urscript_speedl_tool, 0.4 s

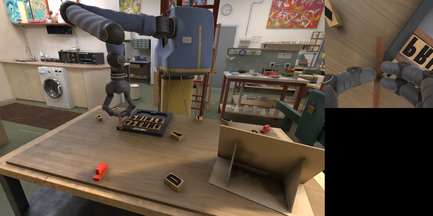R -196 313 691, 0 100 0, 96 0 28, 6, tips 0 -16 159, 15 13 160, -15 13 161. Base. Camera 1266, 1 36 93, 100 -3 0

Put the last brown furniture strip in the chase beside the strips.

speedl(in_tool([0.078, 0.185, 0.001, 0.00, 0.01, -1.35]), a=5)
rq_move(255)
set_thumb([0.000, 0.000, 0.000])
set_index([0.000, 0.000, 0.000])
set_middle([0.000, 0.000, 0.000])
set_base([0.000, 0.000, 0.000])
